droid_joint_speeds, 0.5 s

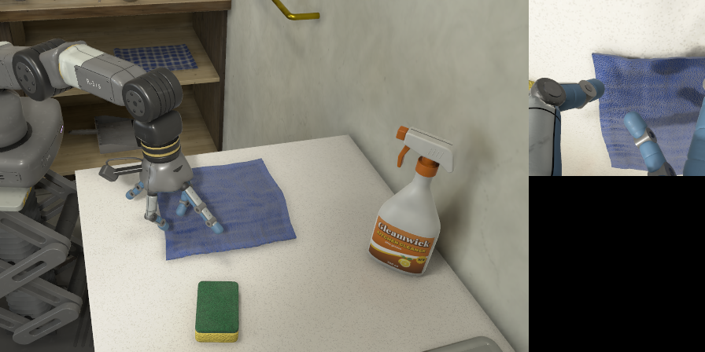R joints 40 61 23 1 89 -96, 446 -353 984, 11 -7 -99, 56 83 0, 27, tips 0 -23 122, 95 0 109, 0 18 122, -95 0 109. Torso joints 174. Camera 523 -1038 1629, 8 78 -62, 100 -4 8

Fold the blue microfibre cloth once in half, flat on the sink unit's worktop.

[0.03, 0.11, -0.05, 0.00, -0.05, 0.01, 0.75, 0.000, -0.005, 0.003, 0.002, 0.000, -0.001, 0.000, 0.012, 0.006, -0.002, 0.000, -0.001, 0.000]
